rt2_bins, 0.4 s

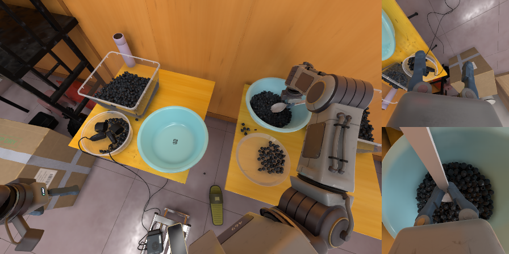R 286 -640 84, -22 -27 -94, -76 65 -1, 2. L 371 270 264, 0 0 -100, 0 100 0, 72. Base. Head -32 66. Camera 211 -32 666, 35 -21 -91, -52 -85 0

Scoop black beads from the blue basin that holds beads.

0 134 135 118 162 100 127 253 128 128 128 128 128 128 0 128 128 128 128 128
